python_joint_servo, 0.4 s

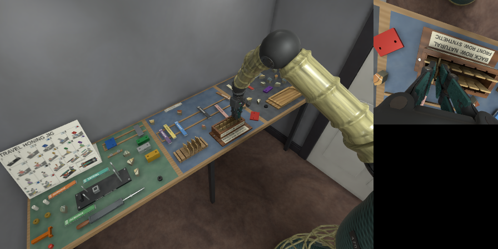R joints 131 15 -47 102 42 -40 -31, 561 -705 93, 1 0 -100, 72 70 0, 12. Torso joints 640. Base. Camera 590 233 954, 23 -67 -71, -97 -21 -11
arm.servo_j([2.284, 0.269, -0.816, 1.777, 0.736, -0.705, -0.550])
arm.gripper.move(0.012)
torso.move(0.640)
base.move(0.000, 0.000, 0.000)

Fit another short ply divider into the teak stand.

arm.servo_j([2.276, 0.162, -0.797, 1.766, 0.746, -0.766, -0.458])
arm.gripper.move(0.016)
